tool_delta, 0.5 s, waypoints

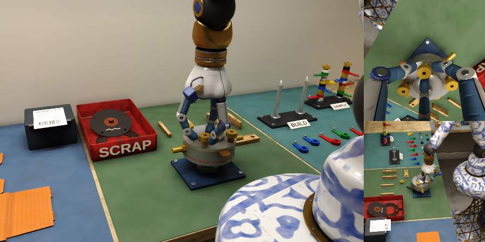R 58 307 604, 0 100 0, -57 0 82, 30, tips 0 -23 146, 20 12 146, -20 11 146. Base. Camera 429, 1 42 91, 100 -3 0

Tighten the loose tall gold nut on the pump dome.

R500500500500500366499t500501500i500500500m501500500 B500500500
